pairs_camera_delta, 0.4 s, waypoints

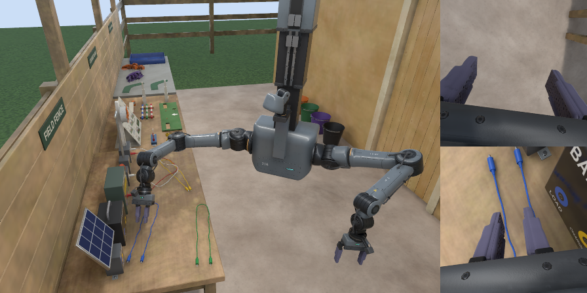R -368 346 1455, -7 99 -8, -99 -6 9, 28. L 560 495 1351, -10 91 40, -99 -10 -4, 94. Base. Camera 1127, 0 -87 -50

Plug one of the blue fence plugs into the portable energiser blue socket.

R: position x=+23 y=+89 z=-71 rotation rx=+0.1 ry=-2.5 rz=-2.2 | L: position x=+0 y=+0 z=+0 rotation rx=+0.0 ry=+0.0 rz=+0.1 | base forward=+0 left=+0 turn_left=+0.0
